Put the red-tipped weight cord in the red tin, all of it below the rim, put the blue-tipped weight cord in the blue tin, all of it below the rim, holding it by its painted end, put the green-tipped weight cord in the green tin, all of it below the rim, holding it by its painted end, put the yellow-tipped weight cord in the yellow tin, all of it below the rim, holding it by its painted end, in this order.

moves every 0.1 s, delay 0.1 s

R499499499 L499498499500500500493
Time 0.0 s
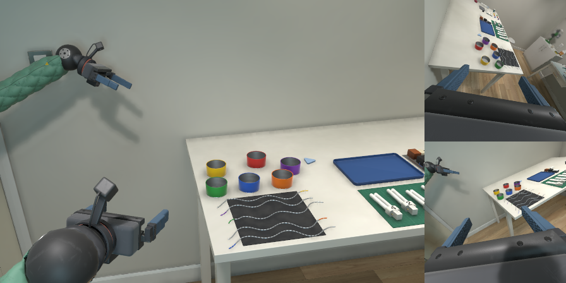C525 R461603404522527594597503476110e355647293 L422596579587543474485474405110e266619550

L502500498501499500500
L507502496501498501485
L516506493502496503500
L525512490504493504493
L533516488505491505500
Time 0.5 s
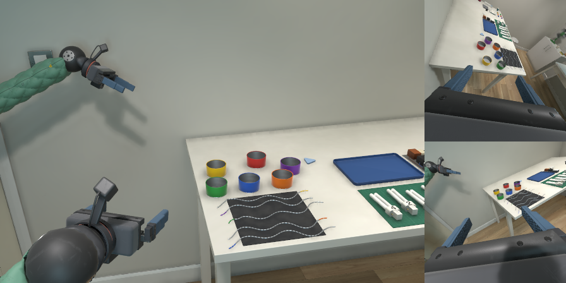C525 R461603404522527594597503476110e355647293 L429600577586547481492477403088e269619553

L540518485505491505493
L543519484505491505500
L542520484505491506492
L541520484505491506500
L543520483506491505493
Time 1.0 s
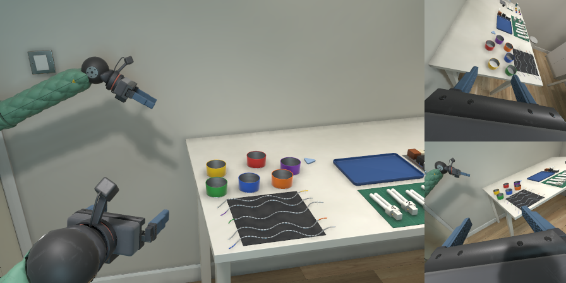C525 R461603404522527594597503476110e355647293 L453612569582557501511486402073e290624557

L542519484506491505500
L542519484505491505492
L542519483504491506500
L542520482504492507493
L541520482502494510500
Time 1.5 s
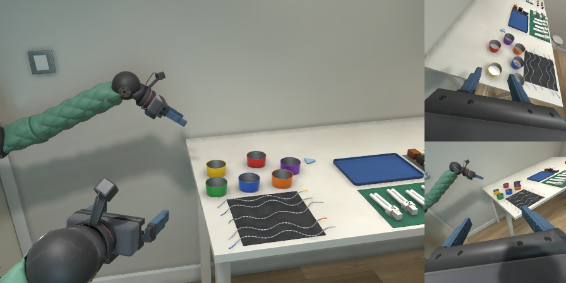C525 R461603404522527594597503476110e355647293 L477623560574564519528497404051e318633551

L541521481499496513493e565505490
L541521481496498515500e567500491
L540521480495500516492e565492496
L540520479494501517500e563477511
L538520480494500517493e562470515
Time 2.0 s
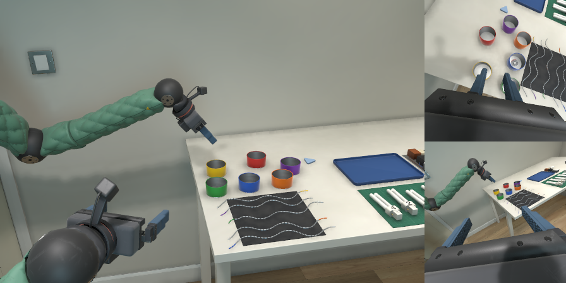C525 R462603404522527594597503476110e355647293 L500637549552584517531500405036e352630550

L537520482494500518500e564474503
L536521481493500518500e564475495
L533521482493500517500e561475491
L527522485494500517500e556478486
L522521486494501517500e552477486
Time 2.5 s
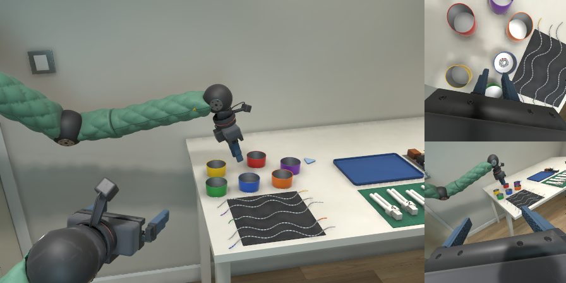C525 R461603404522527594597503476110e355647293 L519650540520598507531500405029e383617548

L517518489495500515500e547479484
L511512493496500512500
L506508494497500508500
L502503496498500504500
L500500498
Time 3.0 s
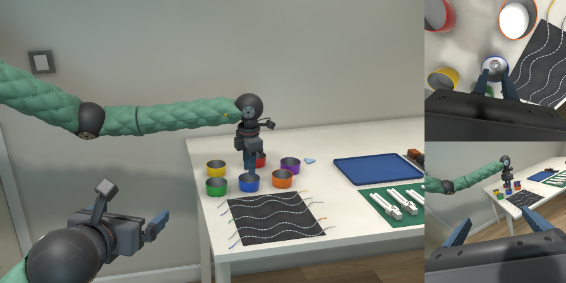C525 R461603404522527594597503476110e355647293 L525658536500600500531500405029e398610542

hold
hold
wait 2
L499498499
L498496499
hold
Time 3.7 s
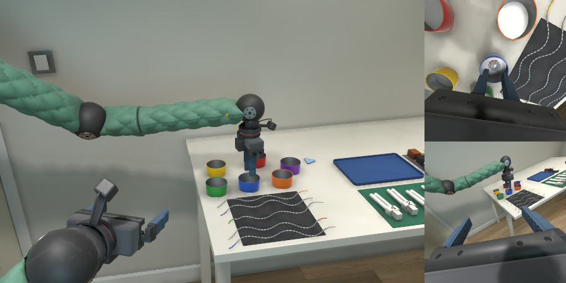C525 R461603404522527594597503476110e355647293 L525657536501600500531500405029e398610542

hold
hold
L498502499
L498508500
L498516500
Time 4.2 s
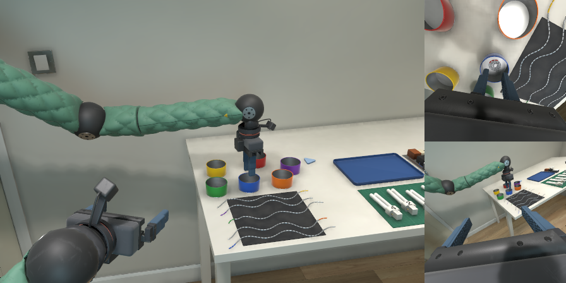C525 R461603404522527594597503476110e355647293 L525659536500600500531500405029e398610542

L498522500
L498522499
L499518499
L499511499
L499505500
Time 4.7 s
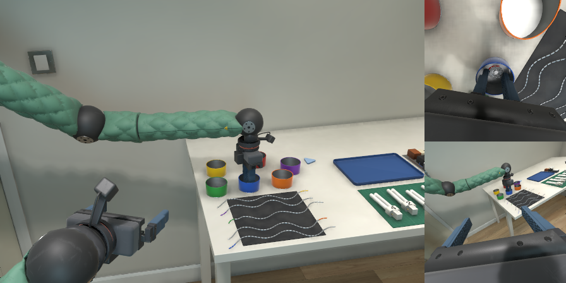C525 R461603404522527594597503476110e355647293 L524670536500600500531500405029e397613540

hold
hold
L499499499500500501490
L499499499500500501490
L499499499500500500490
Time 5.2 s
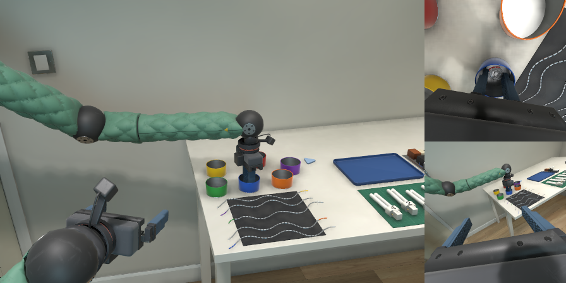C525 R461603404522527594597503476110e355647293 L524671536500600500531500405020e398612539

L499499500500500499490
L499499500500500500490
L499499500501500500490
L499499499501500500495
L499499499500500500500
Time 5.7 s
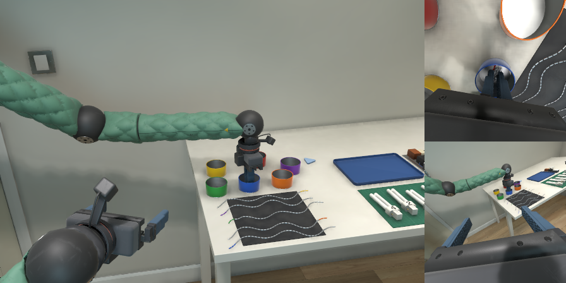C525 R461603404522527594597503476110e355647293 L524670536500600501531501405005e398612540

hold
hold
L499493499
L499484499500500499500
L499470500501500497500e499497503
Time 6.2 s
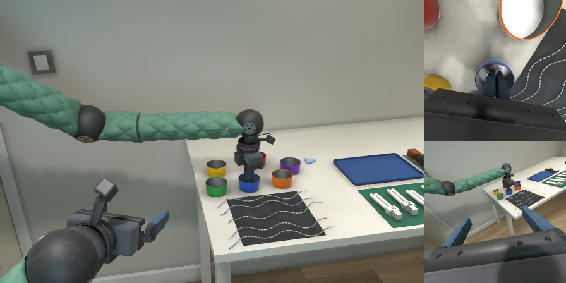C525 R461603404522527594597503476110e355647293 L525668536500600500531500405005e397612541

L498459500502500493500e495499506
L499453499504500488500
L499451499506500484500
L499453499506500483500
L500451500506500482500e485501512
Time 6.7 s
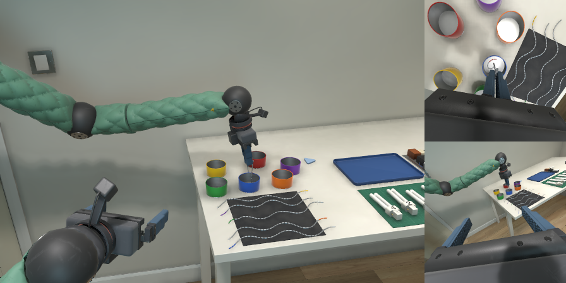C525 R461603404522527594597503476110e354646293 L524644536524597508531501405005e388612550

L500453499505500482500
L500453499506500482500
L500451499506500482500
L500452499506500483500
L499459499506500483500
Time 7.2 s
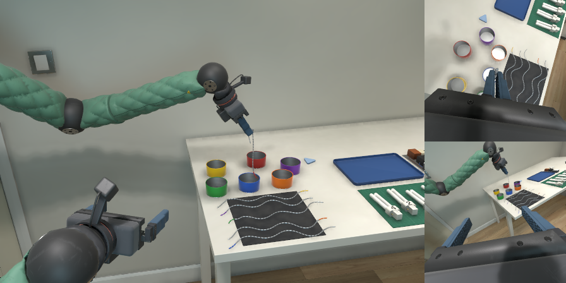C525 R461603404522527594597503476110e355647293 L525618536554582518531500405005e378611557

L499466499505500484500e491504502
L500479499503500490500
L500491499502500495500
L500496499
hold
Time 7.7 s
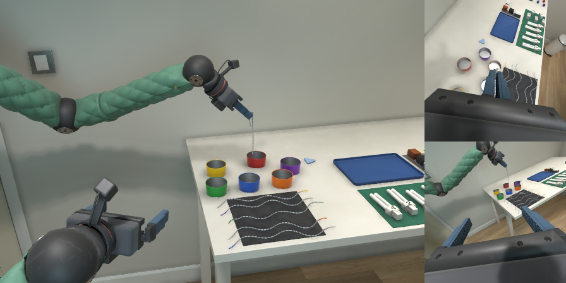C525 R461603404522527594597503476110e355647293 L525609536567571522531500405005e374612559

hold
hold
hold
hold
L499498498
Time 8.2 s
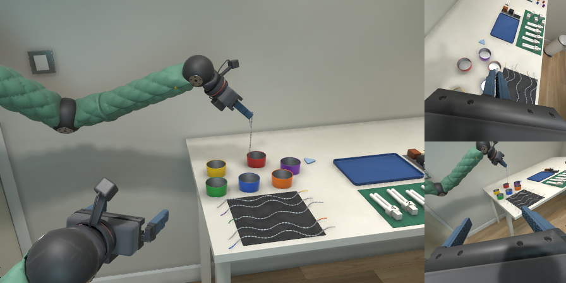C525 R461603404522527594597503476110e355647293 L525609536567571522531500405005e374612559

hold
hold
hold
hold
hold
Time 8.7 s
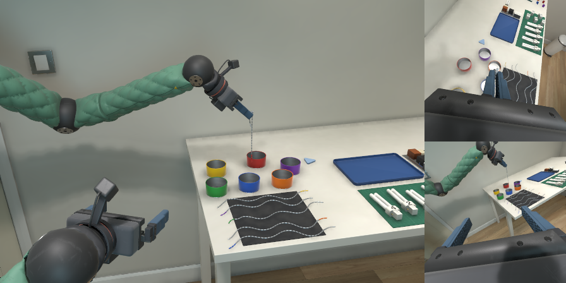C525 R461603404522527594597503476110e355647293 L525609536567571522531500405005e374612559

hold
L499498500
L500498502500499500500
L501498507500498500500
L502498512500497500500
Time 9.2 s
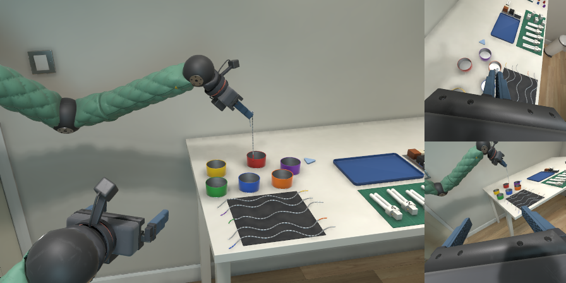C525 R461603404522527594597503476110e355647293 L525609538567571523532500405005e375612559

L503498520500497500500
L505498527500497500500
L506497534500497500500
L507498539501497500500
L508498542501497499500
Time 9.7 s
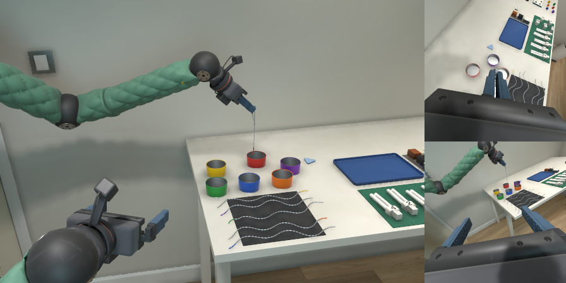C525 R461603404522527594597503476110e355647293 L529609554565571527538500407005e375608562

L509497542500497499500
L507497538500497500500
L506497532500497500500
L505497524500497500500
L503497517501497500500
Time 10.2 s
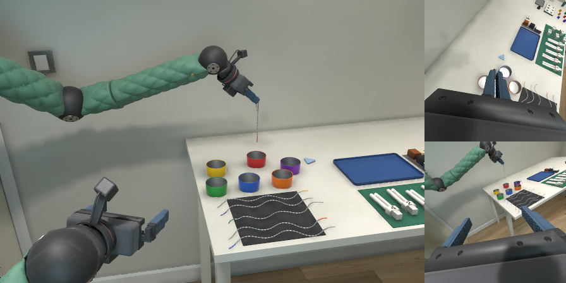C525 R461603404522527594597503476110e355647293 L534609574564571530543500410005e377603565

L501498510
L500498504500499499500
L499497501500499499500
L499498500500499500500
L499498499
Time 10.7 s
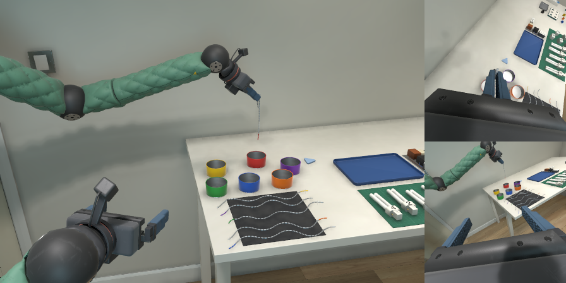C525 R461603404522527594597503476110e355647293 L535609577563571532545500411005e378602565

hold
hold
hold
hold
L499504498
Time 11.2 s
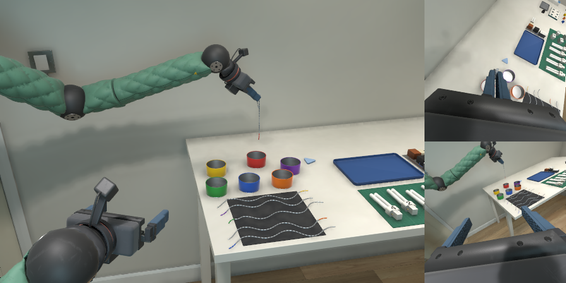C525 R461603404522527594597503476110e355647293 L535609577563571532545500411005e378602565

L499513497
L499525496e502512489
L499535496e500516487
L499542497e499515487
L499546499e499514487
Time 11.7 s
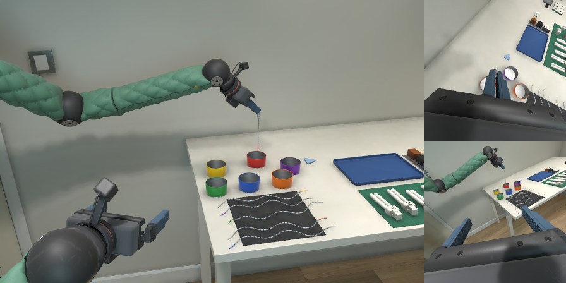C525 R461603404522527594597503476110e355647293 L535625576563571532545500411005e376608561

L499547499e500514486
L499546500e501514486
L499545500
L499544499
L498541500
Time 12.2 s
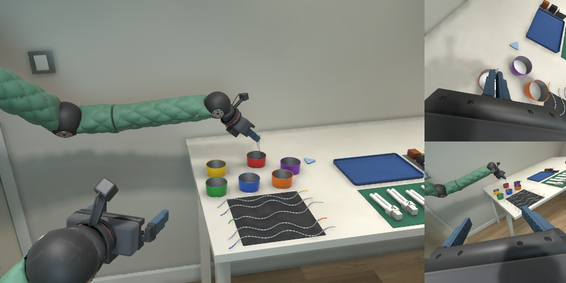C525 R461603404522527594597503476110e355647293 L535652576563571532545500411005e374616555

L498533501
L498524500
L499512500
L499504500
hold
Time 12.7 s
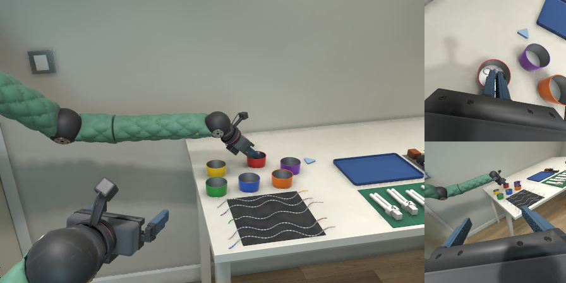C525 R461603404522527594597503476110e355647293 L535664577563571532545500411005e374618552

hold
hold
hold
L499497500
hold
L499497500
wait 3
L499498499500500500515
hold
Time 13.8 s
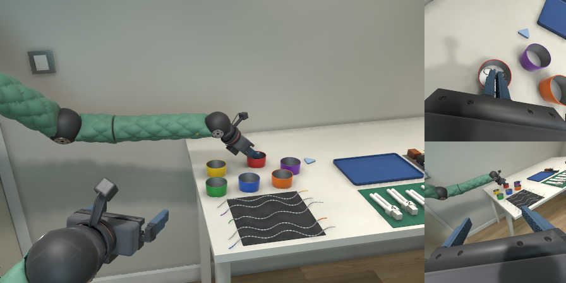C525 R461603404522527594597503476110e355647293 L535664577563571532545500411005e374618553

hold
hold
L499497499
L499493499
L499487499
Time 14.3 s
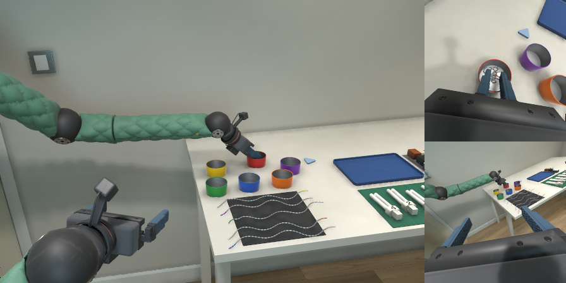C525 R461603404522527594597503476110e355647293 L535664577563571532545500411020e374618553

L498481495
L497477488
L495478477
L493482466501499499500e500499501
L491490456e500485516
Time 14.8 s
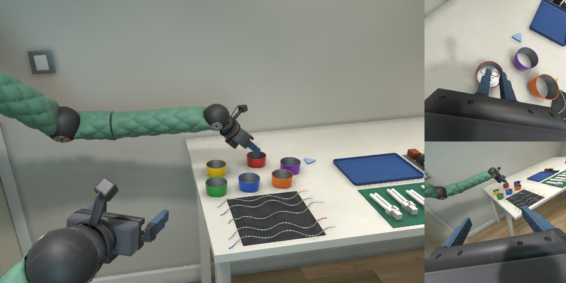C525 R461603404522527594597503476110e355646293 L533654570563571532545500411020e371618555

L490496450500499499500e504469528
L488499447500499499500e511459531
L488499446500499500500e519455527
L488500448500499500500e526455521
L488500446500499500500e532455515
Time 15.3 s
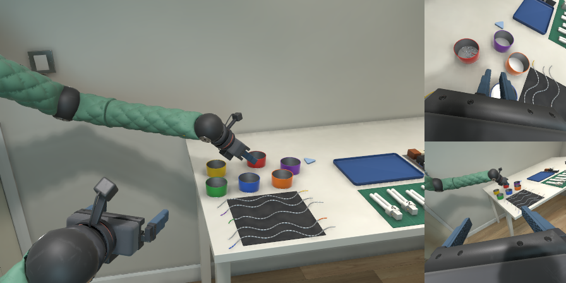C525 R461603404522527594597503476110e355647293 L527653543564569535548500412020e377596570

R499498498 L487500447500499500500e535459507
L488499447500498500500e537463499
L488501450e537469493
L489503451500499500500e537476488
L490505453500499500500e536482484
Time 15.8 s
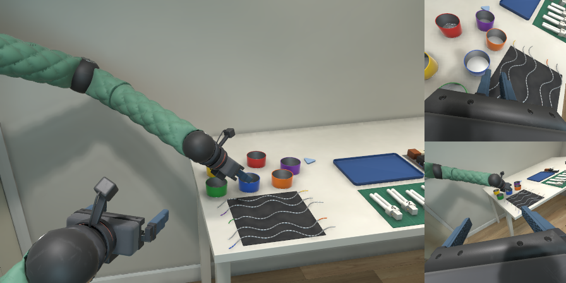C525 R461603404522527594597503476110e355647293 L520654515564568537550500413020e394578571

R499499499 L491506454500499500500e535487480
L490508456500499500500e533491478
L490508457500499500500e531495476
L490508456500499500500e530499473
L491508457500499500500e528503471
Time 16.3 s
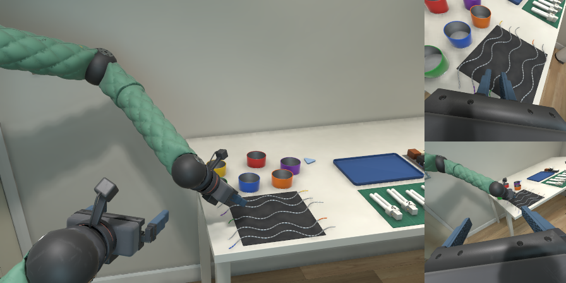C525 R461603404522527594597503476110e355646293 L515659491564567538552500414020e410573560

L491509456501499500500e527505470
L490509458501499499500e525508469
L490508460500499499500e521509470
L492506466500499500500e517508474
L494505476500499500500e513507479
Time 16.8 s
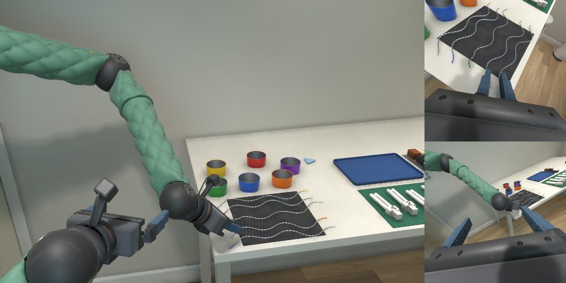C525 R461603404522527594597503476110e355646293 L510664468564566540553500415020e421575546

L496503484
L498500492
hold
hold
hold
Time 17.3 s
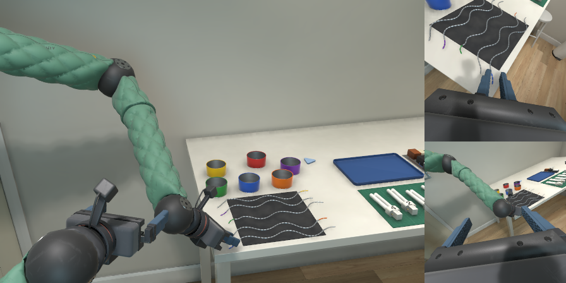C525 R461603404522527594597503476110e355647293 L509666462563566540554500416020e423577542

hold
hold
L498499501
hold
L499499501
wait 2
L499499500
L500502501
L500504501e504500495
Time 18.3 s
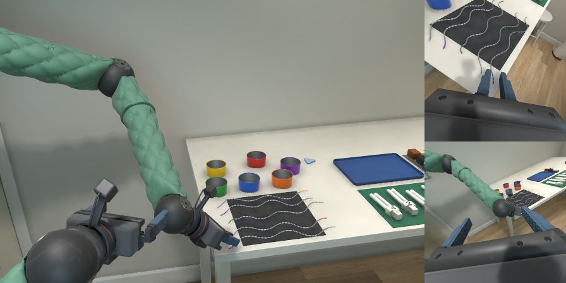C525 R461603404522527594597503476110e355647293 L509667462563566540554500416020e423577542

L500504502e505499494
L500503502e503501495
L499504501e503501495
L499504500
L499504500
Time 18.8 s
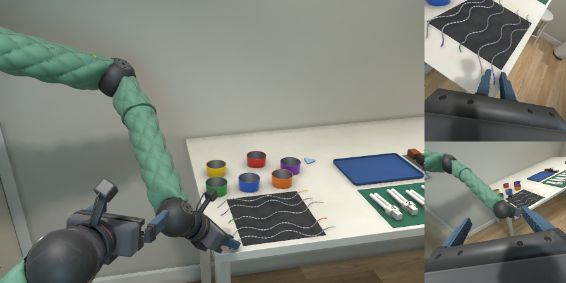C525 R461603404522527594597503476110e355647293 L509670463563566540554500416020e424576541

L499498500
hold
hold
hold
hold
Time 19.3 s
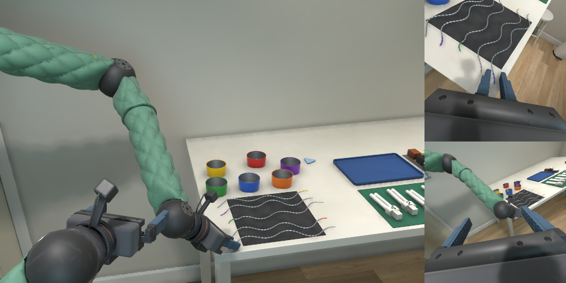C525 R461603404522527594597503476110e355647293 L509670463563566540554500416020e424577541

hold
L499501501
L499502501500500500480
L499502500
hold
hold
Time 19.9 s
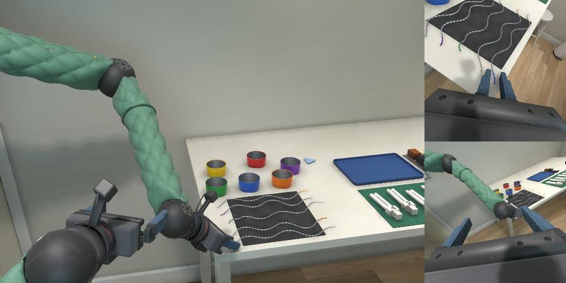C525 R461603404522527594597503476110e355647293 L509670463564566541554500416008e424577541

hold
hold
hold
hold
L502495501
L505485502
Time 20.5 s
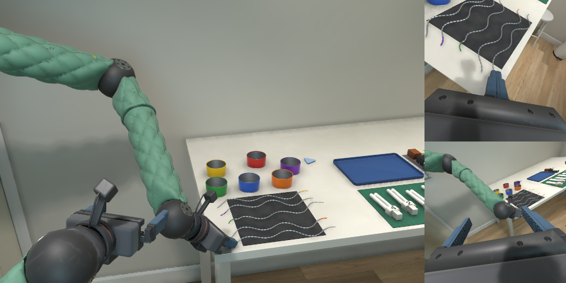C525 R461603404522527594597503476110e355647293 L509669463563566541554500416000e424577541

L511469503e506483503
L515457504e508476504
L518450505e507475505
L518449505e506477504
L520448506e507475503
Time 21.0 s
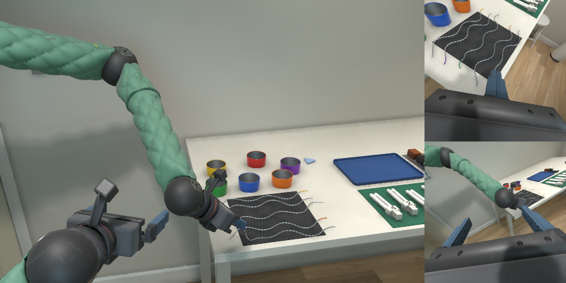C525 R461603404522527594597503476110e355647293 L517650465563566540554500416000e426564545

L520449506500501500500e507475502
L520449506e506476502
L520449506501501499500e506476501
L520448505e506477500
L519449505e505478500
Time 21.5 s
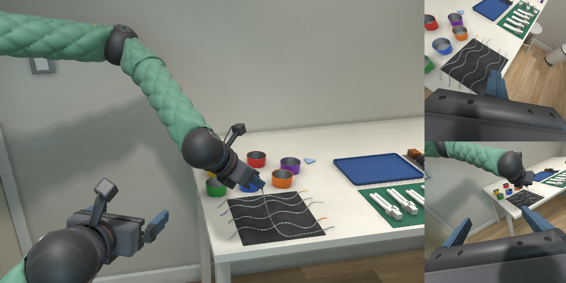C525 R461603404522527594597503476110e355647293 L529623468564565540553500415000e428549548

L520449505500501500500e506477498
L519449506e506477497
L517448508e504477499
L513449510500501499500e501479502
L507448513e498480505
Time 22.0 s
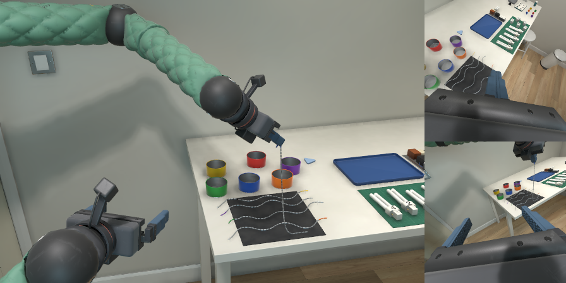C525 R461603404522527594597503476110e355647293 L540595471565565539551500414000e429536550

L500449516e495479508
Re503499502 L495453521e490480513
L492461527500501500500
L490476532
L490486538
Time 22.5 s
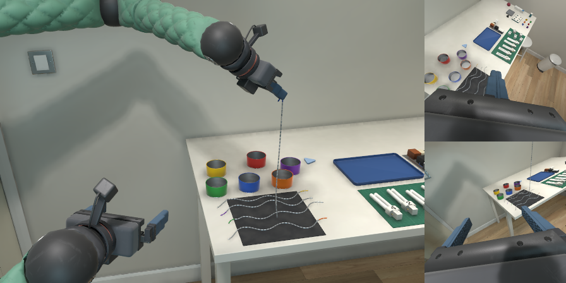C525 R461603404522527594597503476110e354646292 L539572483566565538550500413000e421525561

L488495542500501499500e476500524
L487498547e472500527
L486499549501501500500e470501526
L486499551e470503525
L486498548e471503522
